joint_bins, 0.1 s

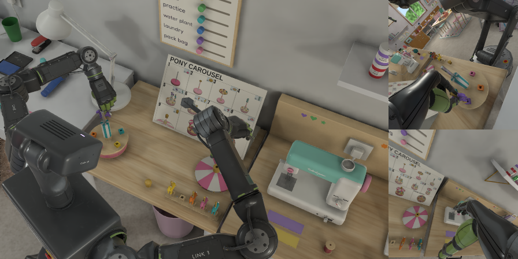R joints 109 38 -75 106 -102 98 -115, 484 -129 360, 0 0 -100, 100 0 0, 96, tips 15 -12 123, 21 106 124, 4 106 125, -13 107 122, -28 104 102. L joints 65 75 -67 80 121 -92 -96, 397 420 105, 0 -1 -100, 17 98 -1, 0, tips 15 -38 124, 16 -55 126, 6 -44 66, -10 -41 59, -21 -41 53. Torso joints 355. Base. Camera -104 -564 1329, 45 43 -78, 72 -69 3

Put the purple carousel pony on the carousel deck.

128 128 128 128 128 128 128 255 128 128 128 128 128 128 128 128 128 128 128 128 128 128 128 128 128 128 129 128 128 128 0 128 128 128 128 128 128 128 128 128 128 128 128 128 128 128 128 128 128 128
